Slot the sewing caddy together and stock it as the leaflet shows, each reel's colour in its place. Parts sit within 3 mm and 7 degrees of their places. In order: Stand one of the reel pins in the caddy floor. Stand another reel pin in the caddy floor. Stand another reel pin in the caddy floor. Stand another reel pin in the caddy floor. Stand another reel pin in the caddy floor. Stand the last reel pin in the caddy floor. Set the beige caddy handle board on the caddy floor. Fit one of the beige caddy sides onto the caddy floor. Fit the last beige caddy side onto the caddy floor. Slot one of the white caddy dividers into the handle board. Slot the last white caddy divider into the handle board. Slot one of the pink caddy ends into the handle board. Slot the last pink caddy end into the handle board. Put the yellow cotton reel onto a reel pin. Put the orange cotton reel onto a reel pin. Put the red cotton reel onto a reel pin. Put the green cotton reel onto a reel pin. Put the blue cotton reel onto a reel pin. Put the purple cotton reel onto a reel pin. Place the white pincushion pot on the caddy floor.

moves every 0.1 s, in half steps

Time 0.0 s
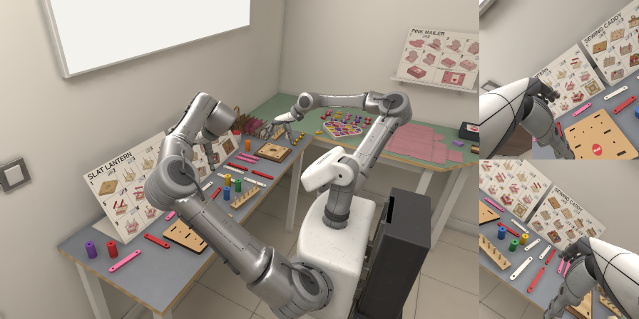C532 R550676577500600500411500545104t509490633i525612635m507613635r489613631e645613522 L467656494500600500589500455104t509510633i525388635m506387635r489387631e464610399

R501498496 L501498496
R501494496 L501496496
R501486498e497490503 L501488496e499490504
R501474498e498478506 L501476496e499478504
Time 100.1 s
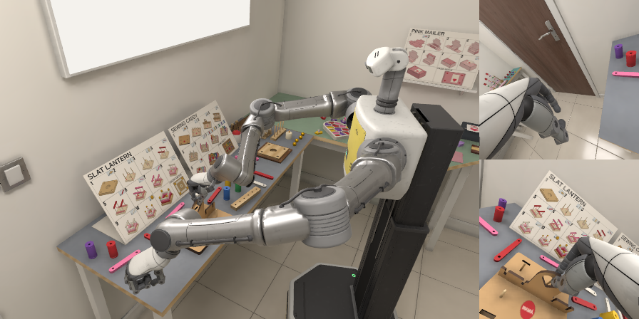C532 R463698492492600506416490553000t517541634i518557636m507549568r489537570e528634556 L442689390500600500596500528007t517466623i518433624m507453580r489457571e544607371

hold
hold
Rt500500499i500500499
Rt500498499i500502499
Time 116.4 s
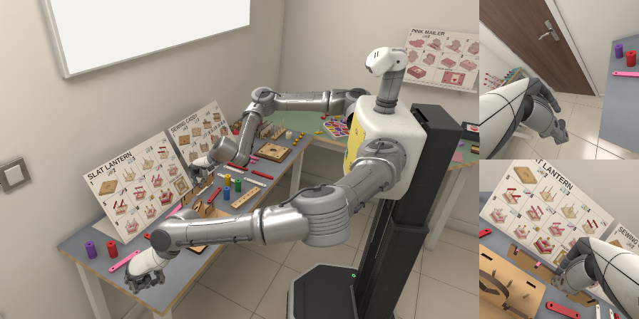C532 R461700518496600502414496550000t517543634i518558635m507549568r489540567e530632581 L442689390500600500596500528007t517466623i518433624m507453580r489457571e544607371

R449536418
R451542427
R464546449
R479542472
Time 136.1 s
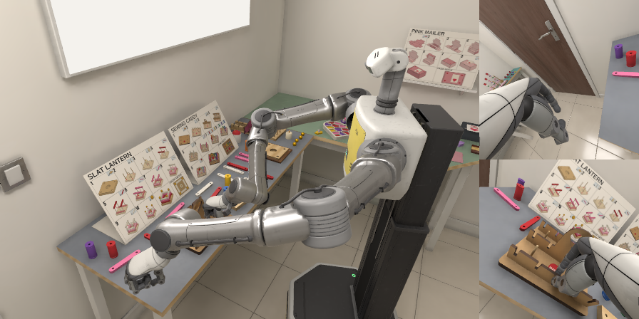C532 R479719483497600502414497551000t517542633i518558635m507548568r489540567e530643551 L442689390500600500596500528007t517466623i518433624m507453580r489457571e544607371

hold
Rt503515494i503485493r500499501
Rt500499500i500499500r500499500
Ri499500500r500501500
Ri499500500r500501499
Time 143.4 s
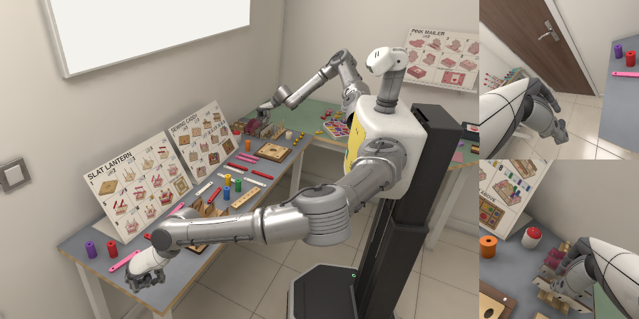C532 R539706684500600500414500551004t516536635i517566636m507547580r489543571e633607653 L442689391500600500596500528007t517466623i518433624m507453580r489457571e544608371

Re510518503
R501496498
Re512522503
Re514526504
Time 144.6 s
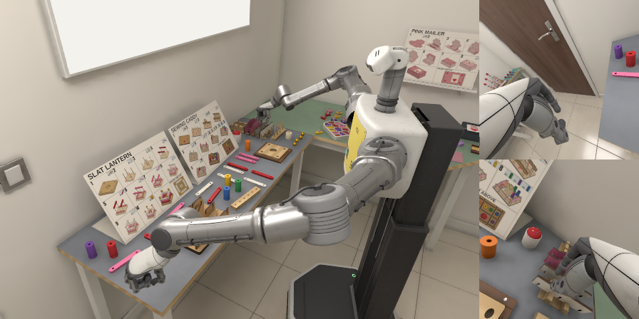C532 R539706684500600500414500551004t516536635i517566636m507547580r489543571e645628654 L442689391500600500596500528007t517466623i518433624m507453580r489457571e544607371

Re519598491
Re510602486
R502498499e503570488
Re497530495
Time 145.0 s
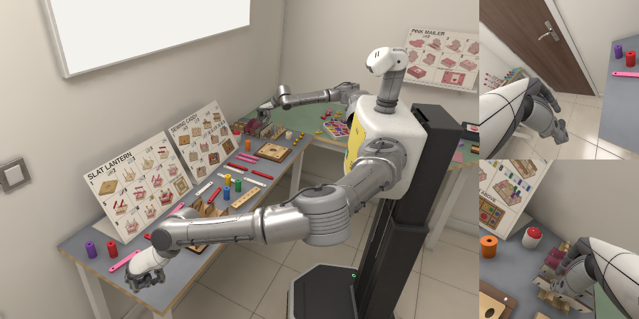C532 R540706684500600500414500551004t516536635i517566636m507547580r489543571e648646652 L442689391500600500596500528007t517466623i518433624m507453580r489457571e544608371

hold
hold
hold
R501514498
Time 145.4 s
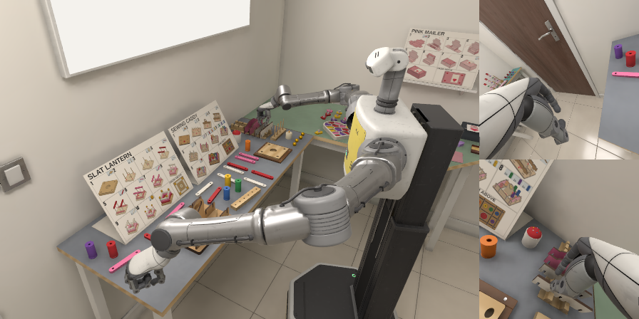C532 R539706684500600500414500551004t516536635i517566636m507547580r489543571e648647652 L442689391500600500596500528007t517466623i518433624m507453580r489457571e544608371

R501530498500498500500
R500536500
R500534500
R502530499
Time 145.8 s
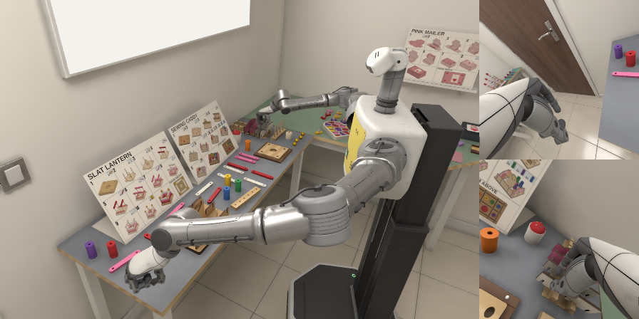C532 R539713684500600500414500550004t516536635i517566636m507547580r489543571e647652651 L442689391500600500596500528007t517466623i518433624m507453580r489457571e544608371

R502524499
R501514496
R501504498
hold
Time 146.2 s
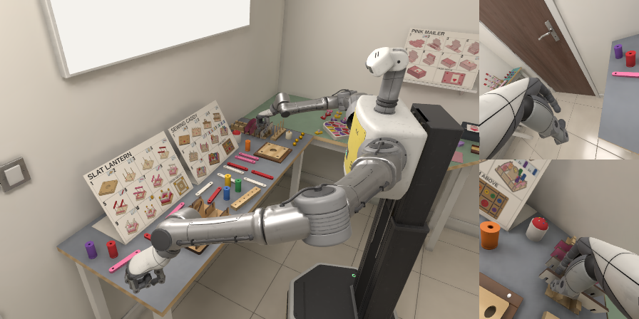C532 R539717684500600500414500551004t516536635i517566636m507547580r489543571e647655650 L442689391500600500596500528007t517466623i518433624m507453580r489457571e544608371

hold
hold
hold
R502496499
R504496501
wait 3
Rt501504500i501496500
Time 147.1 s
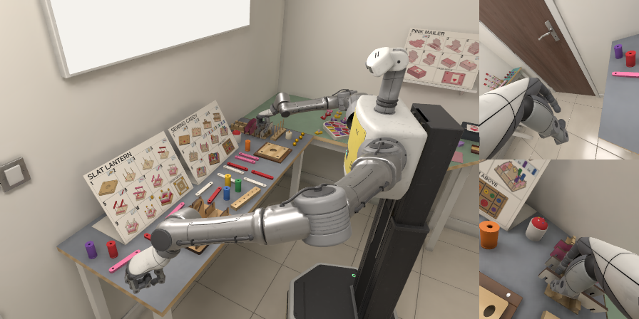C532 R539717684500600500414500551004t516536635i517566636m507547580r489543571e647655650 L442689391500600500596500528007t517466623i518433624m507453580r489457571e544608371

Rt501506500i501494500
Ri501494500
Rt501505500i500494500
Rt500502499i500497499
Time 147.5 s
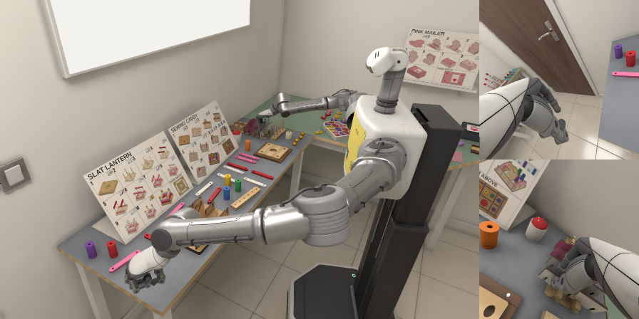C532 R539717684500600500414500551000t517541635i517560637m507547580r489543571e647655650 L442689391500600500596500528007t517466623i518433624m507453580r489457571e544608371

Rt501513495i502486494m500500499r500500499
Rt503525489i505474487m500500497r500500497
Rt504534483i507469481m500500496
R502490499t504532484i507469482r500500497
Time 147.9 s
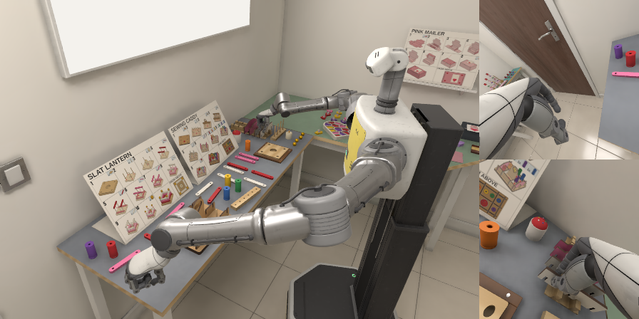C532 R539717684500600500414500551000t517543634i518558635m507547577r489543569e647655650 L442689391500600500596500528007t517466623i518433624m507453580r489457571e544608371

R501476498t504532485m500500497r500500497
R501464498t504531485i507468482m500500497r500500497
R502454499t504531485m500500497r500501497
R502454499501500498500t504531485m500500497r500501497
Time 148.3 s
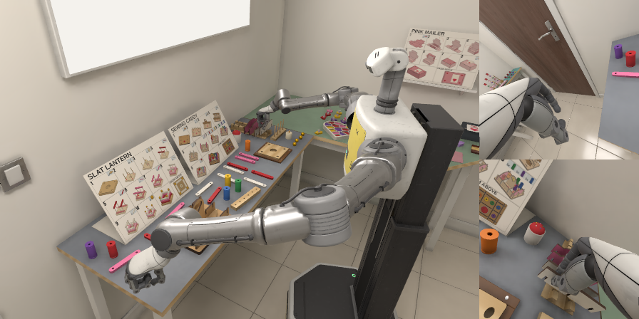C532 R539710684500600500414500551000t517543634i518558635m507547573r489544565e648650651 L442689391500600500596500528007t517466623i518433624m507453580r489457571e544608371

R502460499t503531485m500500497r500501497
R502472499t503531485m500500497r500501497
R502486501t503531485m500501497
Rt503531485r500501498
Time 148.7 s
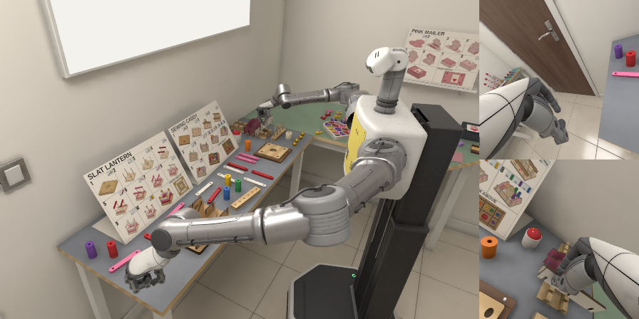C532 R539704684501600500414500550000t517543634i518558635m507547569r489545561e648646652 L442689391500600500596500528007t517466623i518433624m507453580r489457571e544608371

Rt503531485m500501498r500501499
R502498499t503531485
Rr500498504
hold
Rr500498504
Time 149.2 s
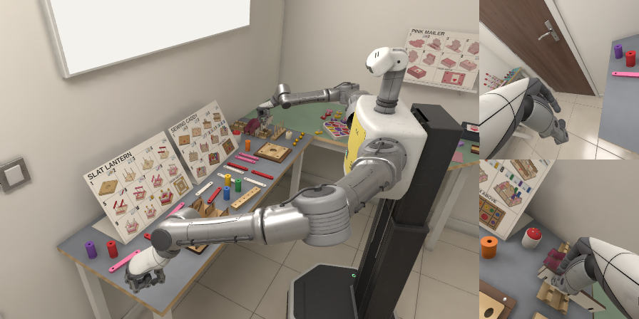C532 R539705684501600500414500550000t517543634i518558635m507549568r489544563e648646652 L442689391500600500596500528007t517466623i518433624m507453580r489457571e544608371

Rr500497503
hold
Rr500497502
hold
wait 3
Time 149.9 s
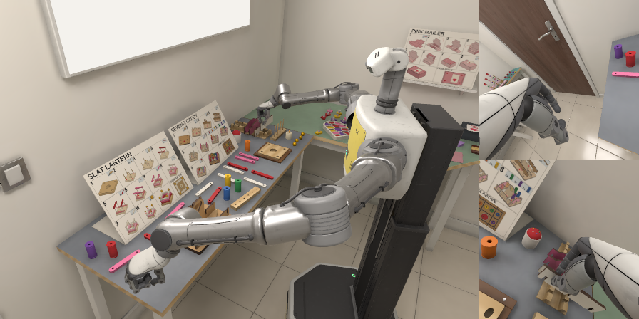C532 R539705684501600500414500550000t517543634i518558635m507549568r489540567e648646652 L442689391500600500596500528007t517466623i518433624m507453580r489457571e544608371

R495490474499494502500
R484484444501488502500
R476480419502484501500
R472476404500480500500
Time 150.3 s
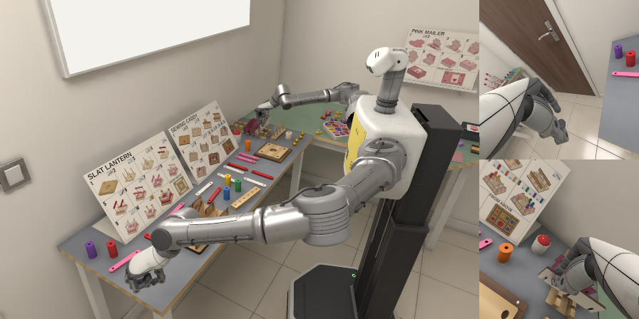C532 R536702674500600501410499544000t517543634i518558635m507548568r489540567e647646652 L442689391500600500596500528007t517466623i518433624m507453580r489457571e544608371

R469476397499478502500
R468476394499478502500
R468476396499478502500
R468476396498478501500
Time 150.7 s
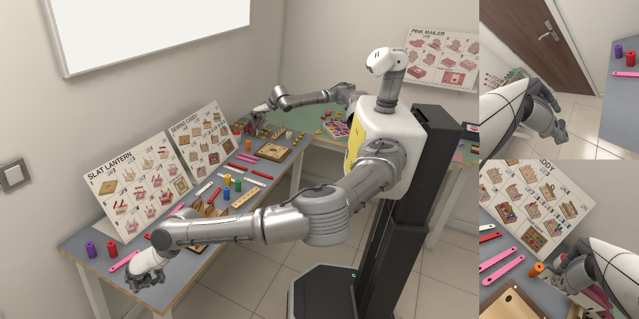C532 R529698654499600501405498531000t517543634i518558635m507548568r489540567e642647653 L442689391500600500596500528007t517466623i518433624m507453580r489457571e544608371

R469478397498478501500
R468478396499478502500
R468476396499478502500
R468476394498478501500
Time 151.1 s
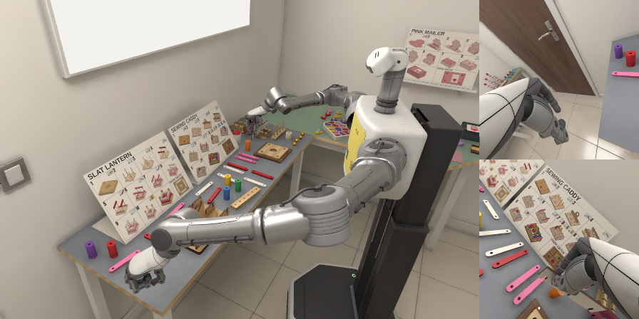C532 R520693629498600501401497513000t517543634i518558635m507549568r489540567e632650653 L442689391500600500596500528007t517466623i518433624m507453580r489457571e544608371

R469480397498478499500
R469480397500476500500
R468480394499476502500
R468480394499478502500
